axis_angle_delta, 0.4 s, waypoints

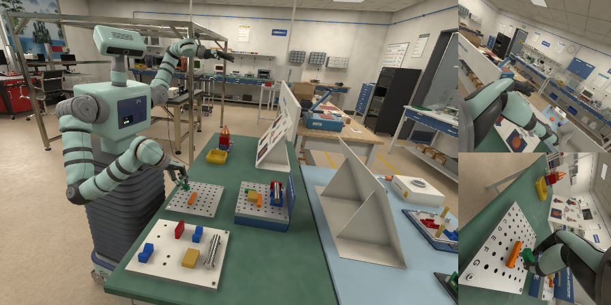R 487 -203 91, 48 -9 -87, 18 98 0, 3, tips 13 30 104, 13 53 105, 5 37 53. L 446 271 533, 88 -37 -28, -39 -92 0, 81, tips 13 10 103, 18 -89 104, 3 -89 105. Base. Camera 858 -808 548, -29 87 -41, 94 34 7

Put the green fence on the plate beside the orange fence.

right position: -2.2 6.0 -1.6; rotation: 0.03 0.01 1.00 17.0; gripper: 0.0; thumb: 0.1 1.1 -0.4; index: 0.1 -0.9 -0.3; middle: 0.0 0.0 0.1
left position: 0.0 0.0 0.0
base: 0.0 0.0 0.0
